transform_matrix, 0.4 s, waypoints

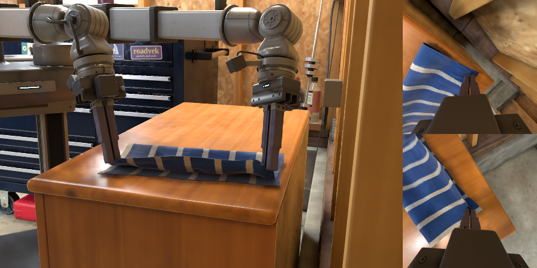R 576 152 763, 37 5 -93, 17 -99 2, 2. L 741 367 767, 30 -27 -91, 95 7 30, 2. Camera 1293 -58 989, -85 46 -24, 47 88 1
right matrix: 0.916 0.165 0.365 0.576 0.159 -0.986 0.046 0.152 0.368 0.016 -0.930 0.763; gripper: 0.002
left matrix: 0.016 0.952 0.305 0.741 0.961 0.070 -0.269 0.367 -0.277 0.297 -0.914 0.767; gripper: 0.002

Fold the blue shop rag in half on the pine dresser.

right matrix: 0.939 0.102 0.327 0.586 0.095 -0.995 0.037 0.143 0.329 -0.004 -0.944 0.760; gripper: 0.032
left matrix: -0.064 0.956 0.286 0.751 0.963 0.134 -0.234 0.360 -0.262 0.260 -0.929 0.763; gripper: 0.032
